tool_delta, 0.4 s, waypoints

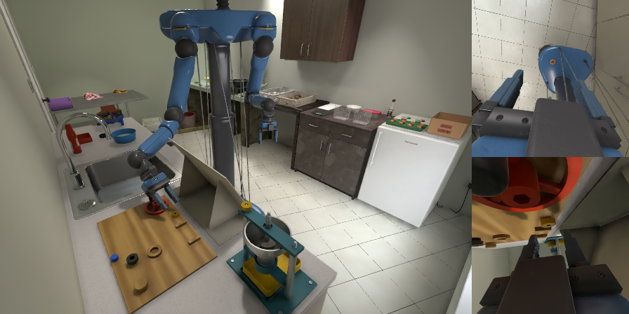R -272 573 706, 61 66 -44, 59 0 81, 46. L 188 557 1276, 3 99 -10, -95 0 -30, 94. Base. Camera 634, -1 46 89, 100 2 0

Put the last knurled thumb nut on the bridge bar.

R510499539501500501500 L501500500 B500500500
